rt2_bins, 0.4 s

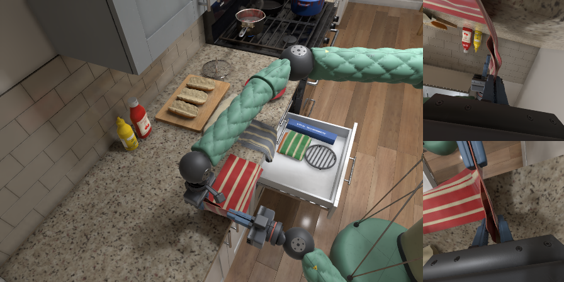R 930 99 545, 0 0 -100, 43 90 0, 21. L 835 147 565, 92 -39 0, 39 92 0, 3. Base. Camera 805 517 1366, 11 -64 -76, -99 -7 -8

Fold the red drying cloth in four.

0 130 127 129 128 128 128 207 128 128 128 128 128 128 254 128 128 128
